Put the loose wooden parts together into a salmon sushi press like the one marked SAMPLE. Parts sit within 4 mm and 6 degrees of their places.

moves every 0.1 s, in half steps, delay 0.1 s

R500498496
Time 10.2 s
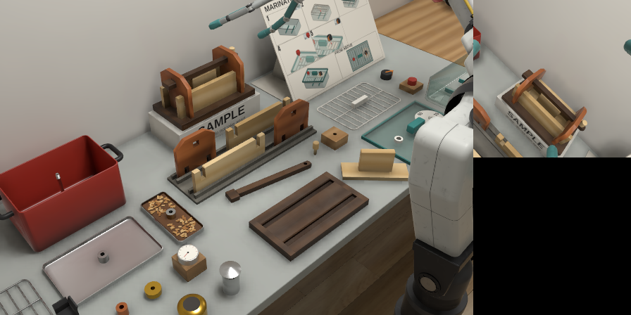C540 R493620521421550537544504590175t500404700i583548700m417548700e612610552

B496502503
B485507510
B472514519
B460519527
B452523533
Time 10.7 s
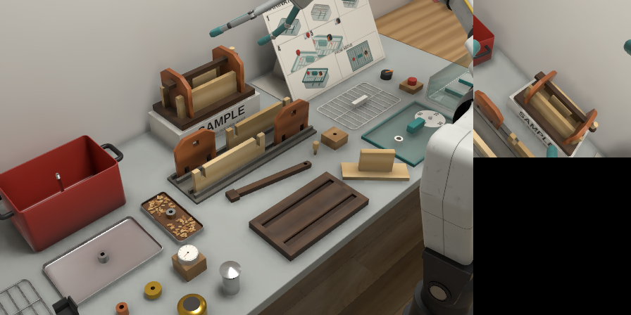C540 R493621509420550533541504591175t500404700i583548700m417548700e610610546

B448524536
B450523534
B456519529
B467514522
B481508513
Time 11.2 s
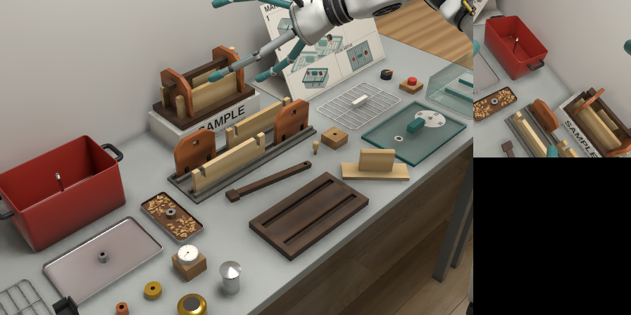C540 R491620471417550525530503595175t500404700i583548700m417548700e604610520

hold
R500500507
hold
hold
hold
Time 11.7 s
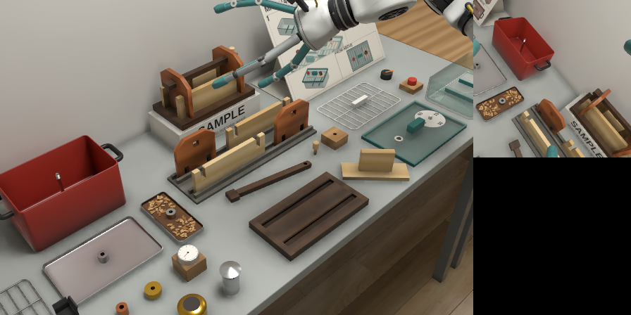C540 R493621466416550522528504596175t500404700i583548700m417548700e605610516

hold
hold
hold
hold
hold
R498506508502494497500t500505500i496498500m504498500
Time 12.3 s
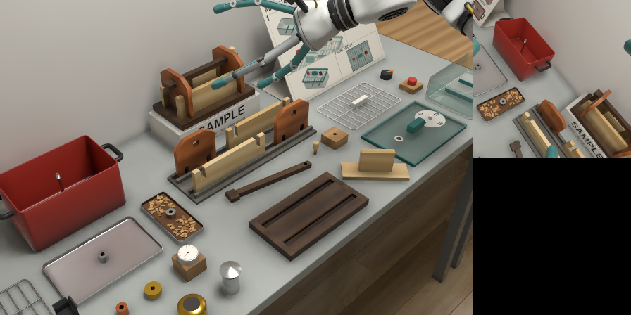C540 R493620465416550523528504596175t500404700i583548700m417548700e604610516

R495514520502488492500t500510500i491495500m509495500
R491528539504480486500t500512500i490494500m510494500
R487538550504472481500t500511500i491494500m509495500
R485546558506468478500t500511500i491495500m509495500
R484552560506464478500t500511500i490495500m509495500
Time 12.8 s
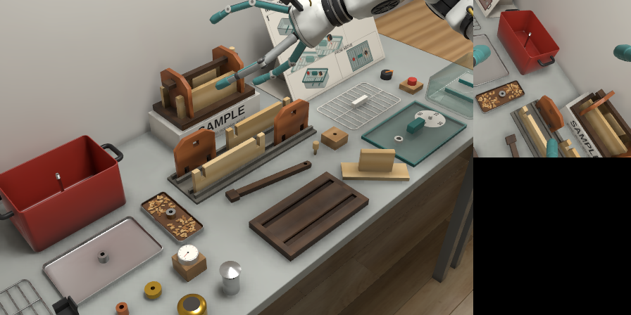C540 R491625470418555516519501598153t500418700i572541700m428541700e609615518

R483554557505464475500t500511500i490495500m509495500
R484556556505462475500t500511500i490494500m509494500
R485558549505462475500t500511500i491494500m510494500
R486558545507462476500t500511500i490494500m510494500
R486558540507462476500t500511500i490494500m510495500
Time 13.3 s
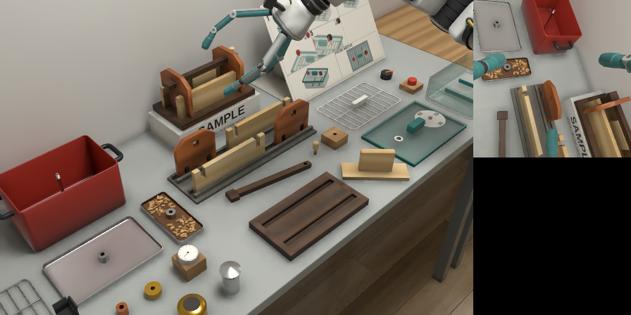C540 R489637481427568498494496600117t500436700i556532700m443533700e612624521

R486560536507462476500t500511500i490494500m510495500
R487562530505462475500t500512500i490494500m510494500
R488564528505464475500t500512500i490494500m510494500
R489566524508464474500t500512500i490494500m510494500
R490570522508464474500t500512500i489494500m510494500
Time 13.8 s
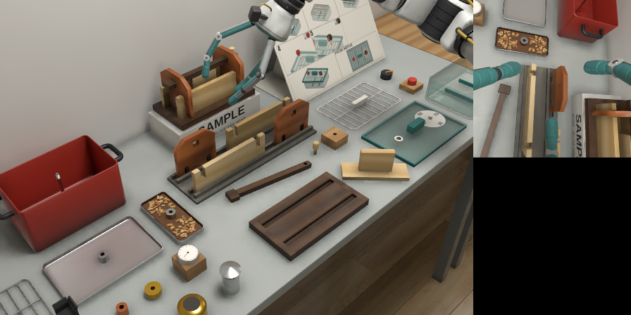C540 R487651488442580483467496594080t500455700i540523700m459524700e607629520

R489578519508462474500t500512500i489494500m511494500
R490586517508464474500t500506500i495497500m510494500
R490602517507466476500t500505500i495497500m505497500
R491612516506468478500t500504499i495498499m504498499
R493616512506474482500t500513497i485491496m513493496
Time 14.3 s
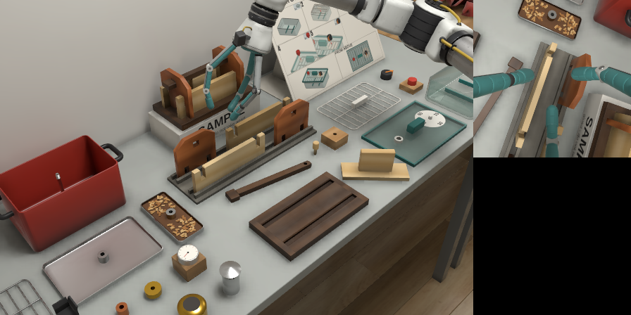C540 R486668492463590475443499582049t500470700i528516700m474515700e596633517

R496612507503482488500t500502499i497498499m503498499
R499592502502490492500t500496501i503502501m498501501
R500568500
R501538498
R501518498
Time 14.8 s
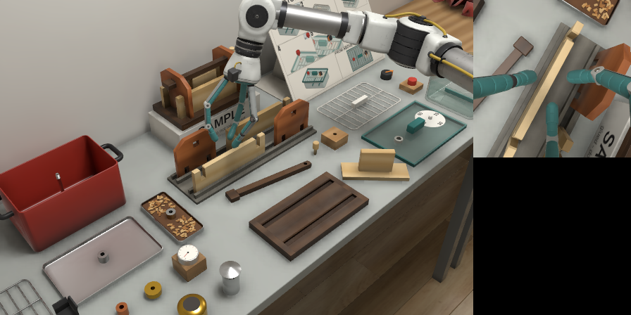C540 R486690494475593473433504574042t500472699i524514699m477513699e591641515

hold
hold
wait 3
R500496496
R501494494
hold
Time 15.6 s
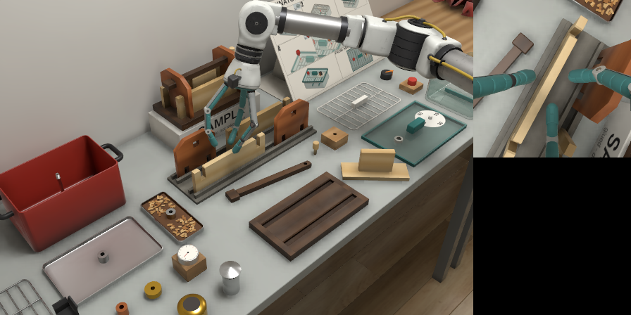C540 R486692495475593473433504575043t500472700i524514699m476514699e592642515

R501494494
hold
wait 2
R504510500t500505500i496498500m504498500
R505524503i496497500
R506538506t500505500i496497500m504498500e510514503
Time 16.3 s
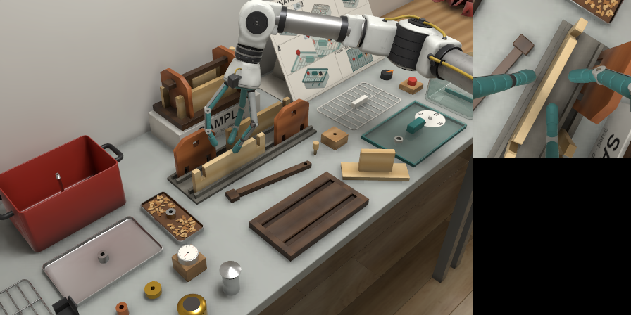C540 R486692494475593473433504575042t500473700i524514699m477513699e592642515

R504542505t500505500i496497500m504497500
R502540501t500505500i496498500m504497500
R502534497t500505500i496498500m504498500
R500522496t500505500i496498500m504498500
Rt500505500i496498500m504498500
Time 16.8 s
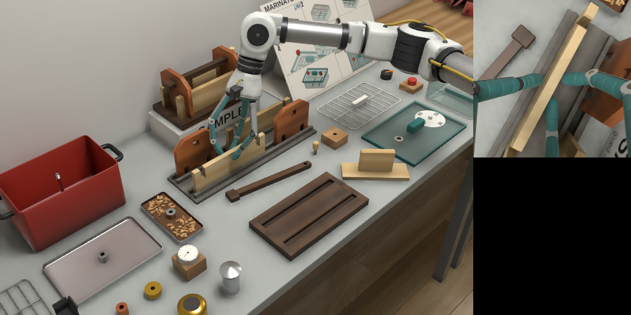C540 R487700495475593473433504575025t500482699i517510699m484509699e593645515

Rt500505500i496498500m504497500
Rt500501500i496497500m504497500
R501498498i500499500m504497500
Ri501500500m505497500
Rm505496500
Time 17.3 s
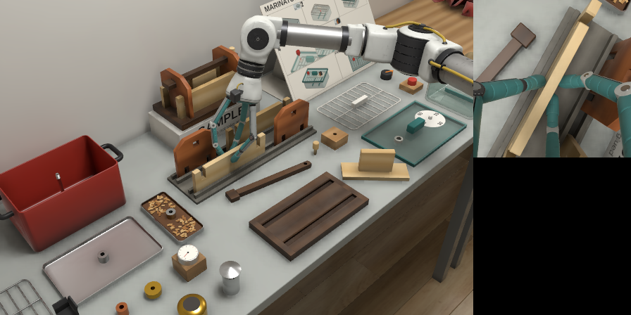C540 R487702495475593473433504575016t500485700i512507700m488507700e593646515

Rm505496500
Rm506495499
Rm506495499
Rt500507498i492495498m508493496
Rt500514495i485491494m515489492
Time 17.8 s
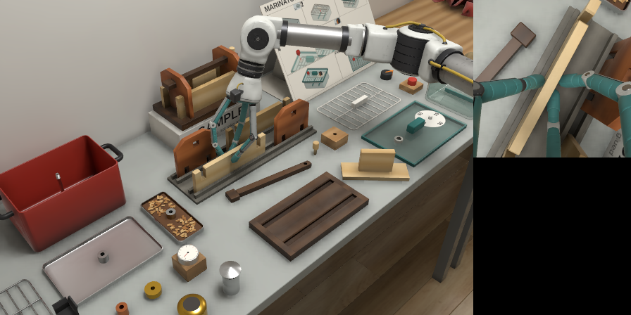C540 R487702495475593473433504575014t500484700i514508700m494506701e594646515

Rt500519493i480488491m520486489
Ri486490493m517486490
R500486496t500519494m517485491
R500468496t500518494m516485491
R510446490i487489494
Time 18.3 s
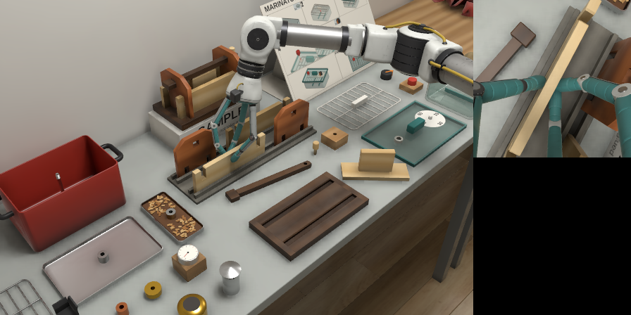C540 R487702495475593473433504575006t500486699i507505698m498505699e593646515

R529430478499500502500
R554434459
R580454442498500503500m515484491
R597476429496500502500
R605490422495500501500m514483491
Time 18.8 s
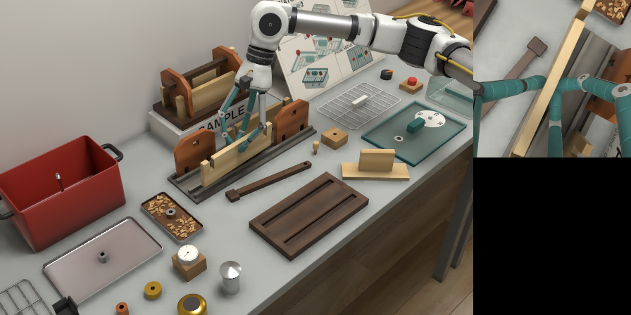C540 R493691490474593473434503575006t500486699i507505698m499505699e599642518

R609496420495500501500
R610498418495500501500
R607500419495500501500e590504515
R602500423495500501500
R585510436495500501500m513482491
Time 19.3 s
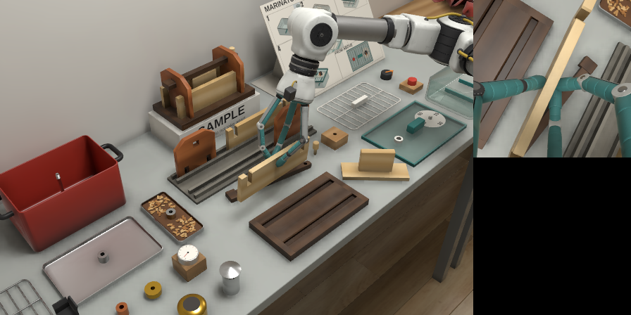C540 R515690475471591471434503575006t500486699i507505698m498505699e618644522

R558520455
R531524474
R512516486
R504506493498500499500
hold
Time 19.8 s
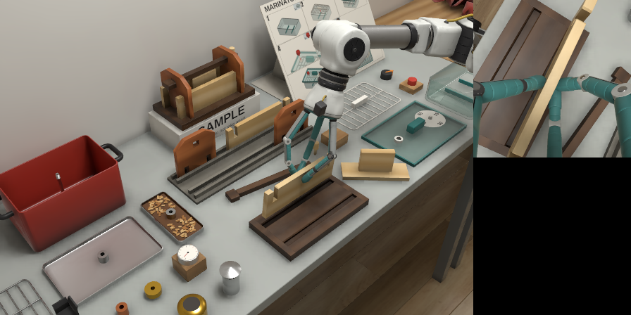C540 R526693466470590469434504575006t500486699i507505698m498505699e627645523

R502498497t500519493i488489494m513481491
hold
R501500498
R500506500499504497500
R499514502498508496500
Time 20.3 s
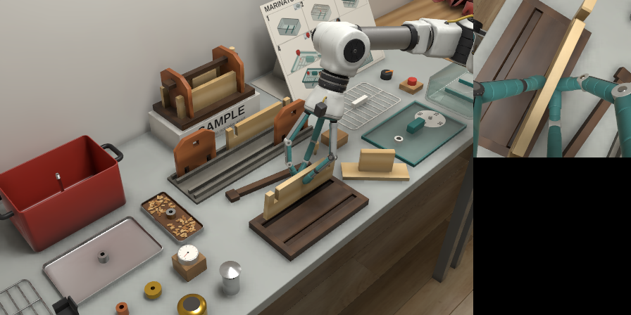C540 R526694466471590468434505575006t500486699i507505698m498505699e627645523

R499520502498508496500m512480491
R500522500498506499500
R503518499
R504512500500502500500i489490495
R503510499502502497500
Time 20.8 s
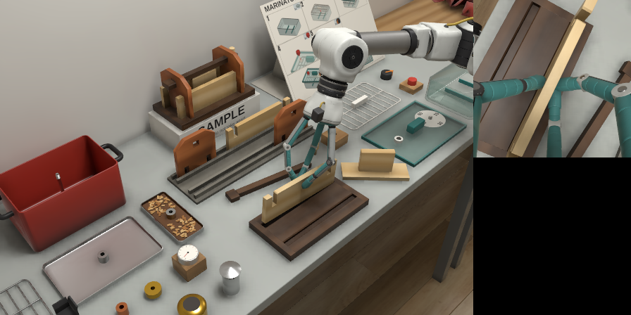C540 R526698467471590468437507578006t500485699i507505698m498505699e628647523

R499510497506500494500
R495512493507500492500m511480492
R495512493508500491500
R497508494
hold
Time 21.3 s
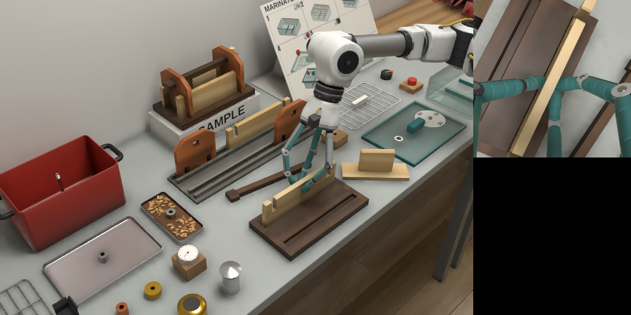C540 R526701466475592471438507578006t500485699i507504698m498505699e625647523

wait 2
Rt500510497i495495498m506491497
Rt500499500i499500500m500500501
Ri501500500m499500500
Rt500499500i501500500m499500500
Rt500499500i502501500m498501499
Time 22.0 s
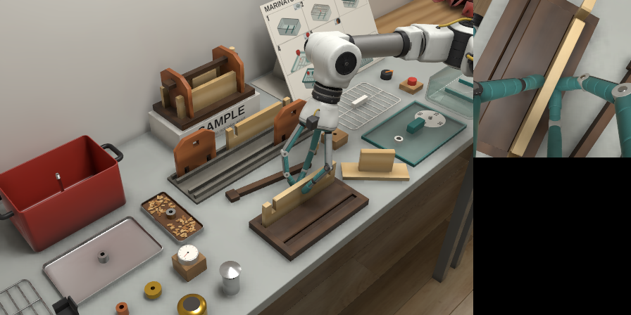C540 R526701466476593472438507578009t500483700i508505698m497506700e623647523

Rt500498500i502501500m497501500
Rt500491500i509505501m486506500
Rt500487500i513507501m480508500
Rt500490500i512507501
Rt500497500m491503500
Rt500501500
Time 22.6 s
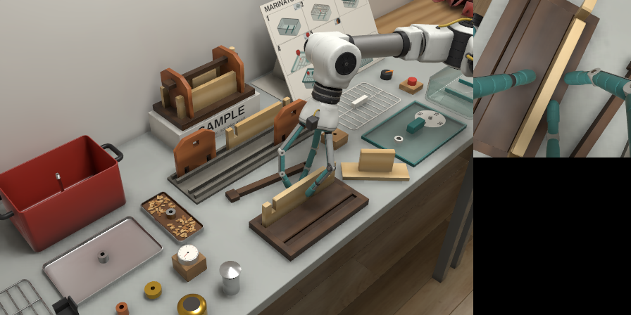C540 R526701466476593472438507578041t500470700i521513699m478514699e623647523

Rt500502500i501500500
Ri501500500
hold
R502488497
R502468497
R498442508
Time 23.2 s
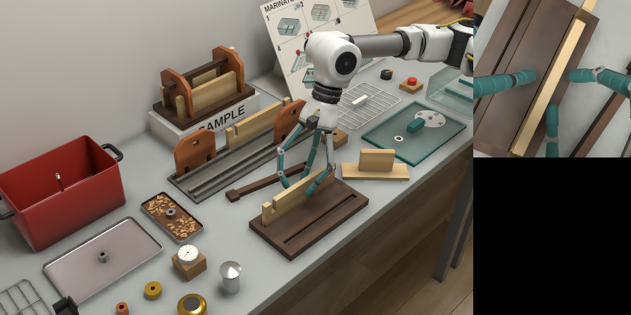C540 R526700466476593472438508578043t500472700i524514700m476514699e623647523

R489418526
R481418556502498501500
R472436588e497472501
R466460612502496501500e502480501
R462474626502496501500
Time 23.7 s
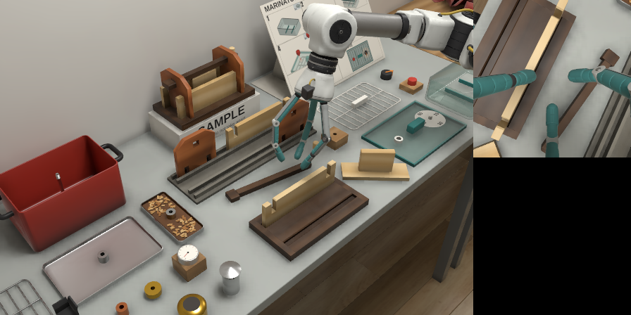C540 R523687476475593472438507578043t500472700i524514700m476514699e622642523

R459480631503496502500
R459482631
R459482631503498502500
R461484632504498500500
R461484632503496502500
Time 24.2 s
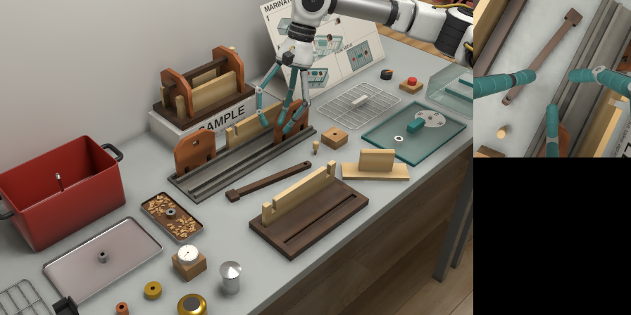C540 R515683504475593472435506576043t500472700i524514700m476514699e619640523

R461484632
R463498624505498503500
R467524610506498501500
R475548583
R484554551
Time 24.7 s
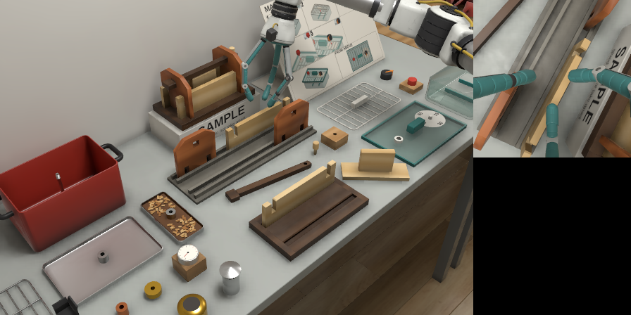C540 R507684529475593473434504575043t500472700i524514700m476514699e608638521

R493546524
R499526506
hold
hold
hold
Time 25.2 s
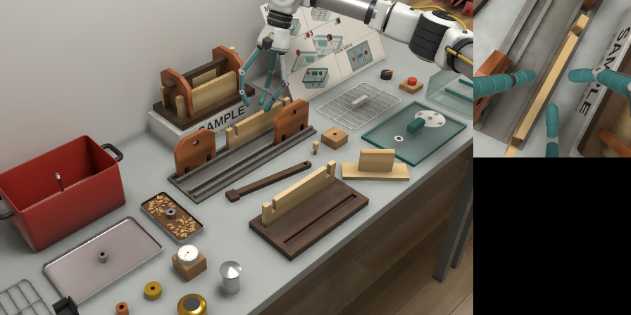C540 R505691535475593474434503575043t500472700i524514700m476514699e605640520

hold
R502510497t500505500i496497500m503498501
R501524498
R501538498t500505500i496498500m504498500
R501544498499498502500t500505500i495498500m505497500
R501542498t500505500i495498500m505497500
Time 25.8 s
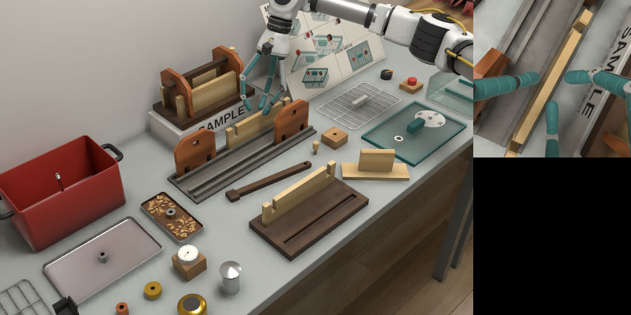C540 R505696535475593474434503575034t500478700i520511700m479512700e605642520

R501534498t500505500i496497500m505497500
R502522497t500505500i496497500m505497500
Rt500505500i496497500m505497500
Rt500505500i496498500m505497500
Rt500501500i495497500m505497500
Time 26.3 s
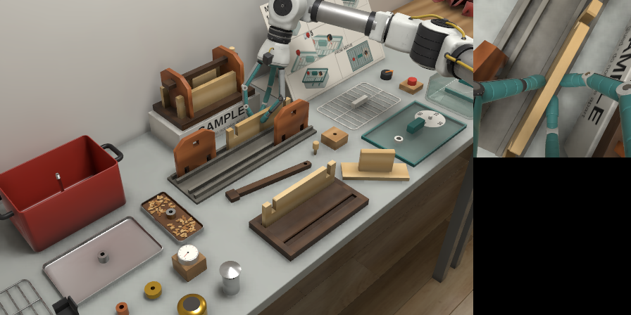C540 R505701535475593473433503574018t500485700i514508700m487508700e606645520

Ri495497500m505496500
Ri495496499m506496499
Rt500501499i501500499m506496499
Rm506496499
Rm505495499
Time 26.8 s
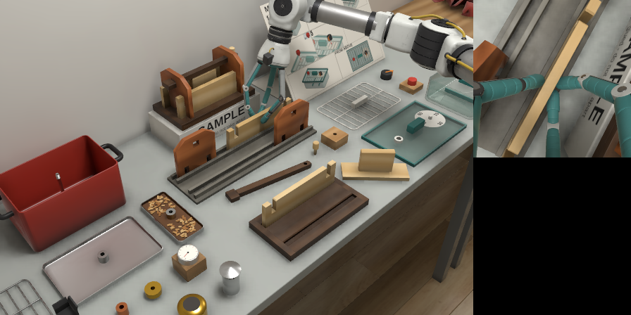C540 R505702535475593474433503574012t500483700i510506699m493506700e606645520

Rt500508497i491494497m507494496
Rt500515495i483490494m514490492
Rt500519493i479487491m519486489
Ri483489492
Ri485489493
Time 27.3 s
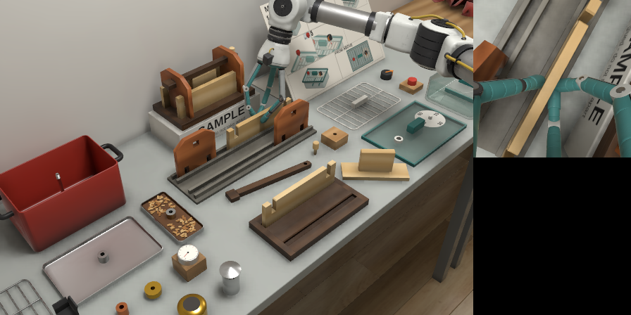C540 R505702535475593474433503574006t500485699i505505698m497505699e606645520

R500484496i483489492m517487491
R500464496
R501432494
R504400489
R509378477
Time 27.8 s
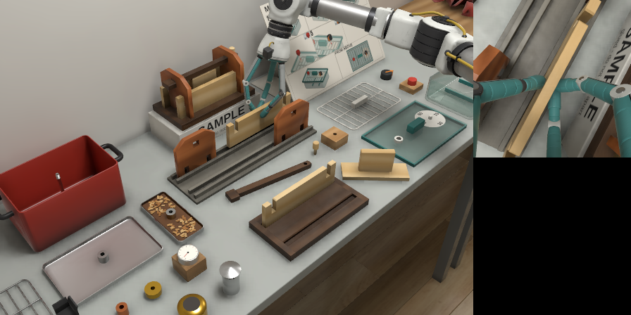C540 R505696535475593474433503574006t500485699i505505698m497505699e606643520

R516370461
R523376440
R534392418498500499500e533462507
R541414397497500501500
R547438382
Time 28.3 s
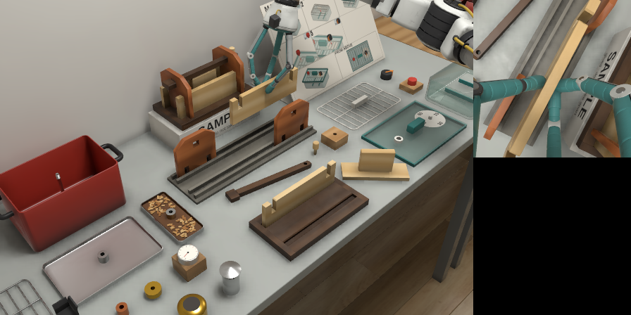C540 R509672525474593474433503574006t500485699i505505698m497505699e609634521

R552462370496500502500
R552480366
R553494364495500501500m516486491
R554502363
R554504363495500501500e544510504
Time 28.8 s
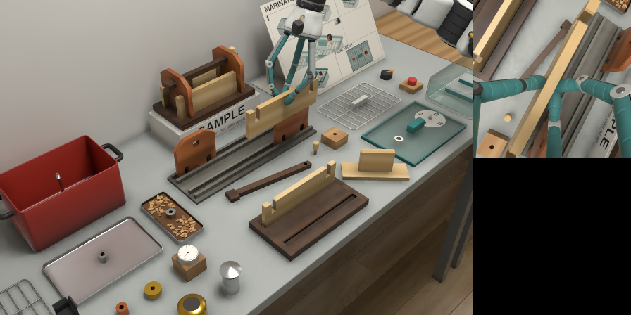C540 R519666499473592473433502575006t500485699i505505698m497505699e620633523

R554504363e537506503
R553506364e533502503
R551512368496500500500
R549524376
R544540387495500501500
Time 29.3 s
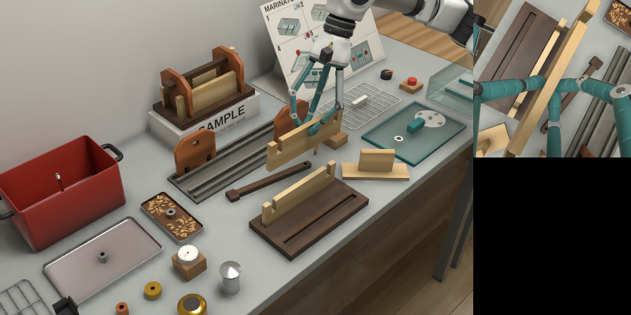C540 R529668472472591471434503575006t500485699i505505698m497505699e626634523

R539556405
R532570421
R522580441
R515586458
R510582475
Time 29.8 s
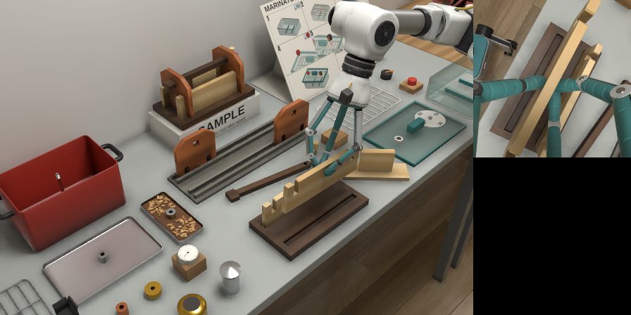C540 R536681455471591470434504575006t500485699i505505698m497505699e628639524

R506570485
R502550492
R501528494
hold
hold
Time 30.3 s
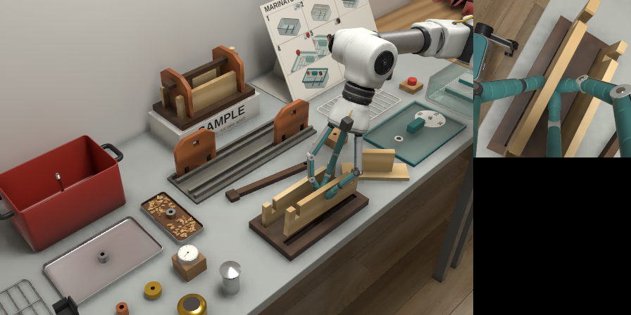C540 R537693453471591469434504575006t500485699i505505698m497505699e630645523

hold
hold
R502508501499502502500
R503520502e525502501
R503526502499502502500
R503522502499502502500
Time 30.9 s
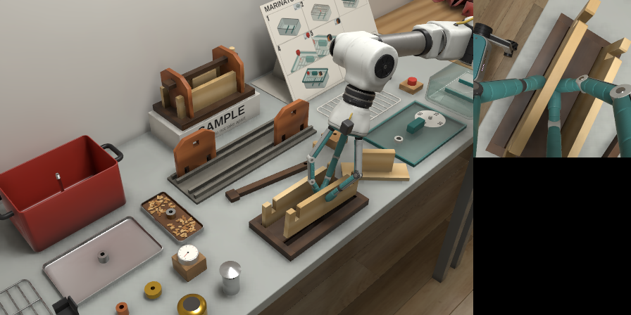C540 R537695453470590469434504575006t500485699i505505698m497505699e631645523

R502516501
R504510500
R503510499502500497500
R499510497506500494500
R495512493508500491500m515485491
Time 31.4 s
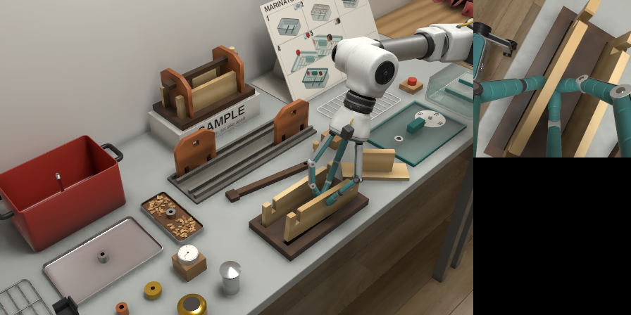C540 R538699454470590469435504576006t500485699i505505698m497505699e633646523

R495512493508500491500
R497508494
hold
R502500497503500499500
hold
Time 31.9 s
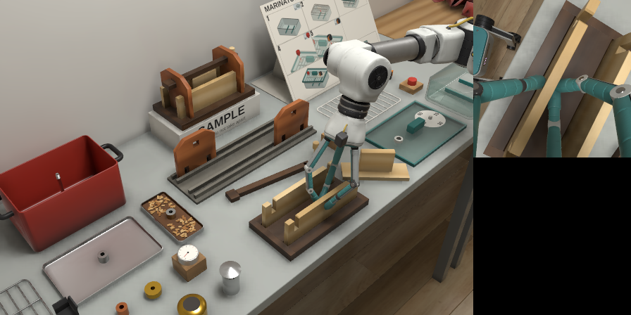C540 R537701453474593472435505576006t500485699i505505698m497505699e628646523

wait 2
R501500498t500509497i491494496m508492496
Rt500499500i499500500m500500501
Ri501500500m499500500
Rt500499500i501501500m499501500
Rt500499500i502501500m498501499
Rt500498500i502501500
Rt500491500i510505500m487506500
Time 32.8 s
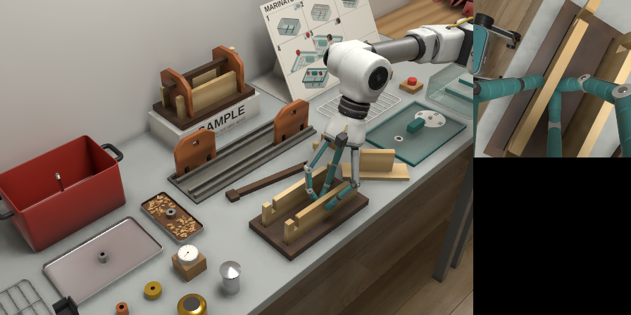C540 R537701454474593473435504576011t500483699i507506698m495506699e627646523

Rt500486500i515507500m481508500
Rt500490500i513506501
Rt500497500i508503501m492503500
Rt500502501i503501501
Rt500502500
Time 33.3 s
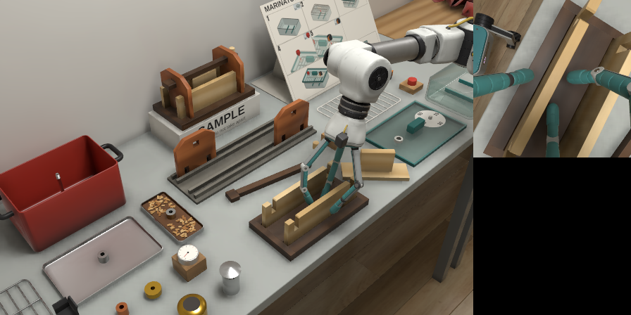C540 R537701454474593473435504576044t500470699i523514699m476514699e627646523

Rt500501500
hold
R500488496
R500468496
R492442502
R477418512
